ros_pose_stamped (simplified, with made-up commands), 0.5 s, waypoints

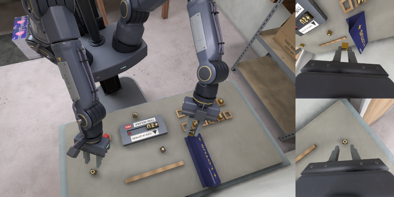R 554 -228 82, 36 -36 -86, -71 -71 0, 36. L 645 136 159, 40 -37 -84, 69 72 1, 20. Base. Camera 726 -86 723, -43 23 -88, 47 88 0
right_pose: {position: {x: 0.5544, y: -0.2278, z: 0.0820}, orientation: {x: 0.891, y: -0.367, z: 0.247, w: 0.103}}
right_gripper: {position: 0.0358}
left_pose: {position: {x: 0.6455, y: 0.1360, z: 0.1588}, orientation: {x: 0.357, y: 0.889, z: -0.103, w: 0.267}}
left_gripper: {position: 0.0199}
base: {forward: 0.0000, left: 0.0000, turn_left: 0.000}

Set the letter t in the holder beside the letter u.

right_pose: {position: {x: 0.5542, y: -0.2285, z: 0.0815}, orientation: {x: 0.891, y: -0.367, z: 0.247, w: 0.102}}
left_pose: {position: {x: 0.5715, y: 0.0599, z: 0.1478}, orientation: {x: 0.597, y: 0.750, z: -0.176, w: 0.224}}
left_gripper: {position: 0.0000}
base: {forward: -0.0001, left: 0.0001, turn_left: 0.000}
